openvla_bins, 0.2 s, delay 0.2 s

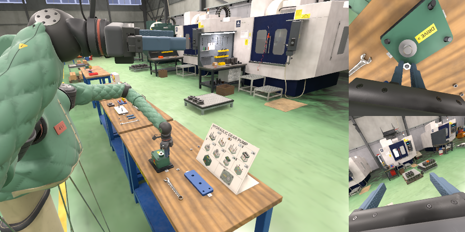R -3 -152 387, 98 -5 18, 18 47 -86, 110. L -50 274 1389, 5 92 38, 37 -38 85, 18. Base. Camera 881, -5 -92 -38

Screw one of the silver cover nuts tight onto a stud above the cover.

128 128 128 128 128 128 255 128 128 128 123 49 95 73 128 128 128
